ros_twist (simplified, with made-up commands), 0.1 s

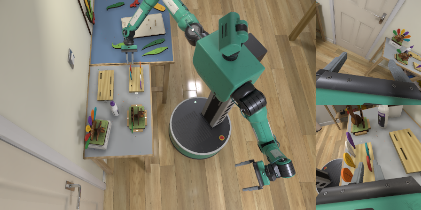R 390 -518 123, 40 71 -57, 87 -50 0, 24. L 318 519 404, 82 -35 -45, -29 -94 19, 110. Base. Camera 776 442 1734, -22 -33 -92, -85 53 1

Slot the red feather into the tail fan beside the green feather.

right_twist: {linear: {x: 0.030, y: 0.058, z: -0.053}, angular: {x: 0.01, y: 0.00, z: 0.04}}
right_gripper: {position: 0.024}
left_twist: {linear: {x: 0.000, y: 0.000, z: 0.000}, angular: {x: 0.00, y: 0.00, z: 0.00}}
left_gripper: {position: 0.110}
cmd_vel: {linear: {x: 0.000, y: 0.000}, angular: {z: 0.00}}
